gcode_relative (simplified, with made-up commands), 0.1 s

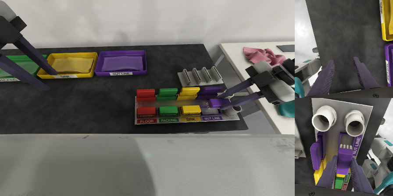R 330 -303 97, -2 44 -90, -100 -4 0, 33. L 347 311 222, 0 0 -100, 100 1 0, 50. Base. Head 0 60. Camera 137 0 466, 50 0 -87, 0 -100 0

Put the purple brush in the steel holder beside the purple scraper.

T1 G91 G1 X-0.1 Y0.1 Z-6.3 A0.0 B0.0 C0.0 S0.3
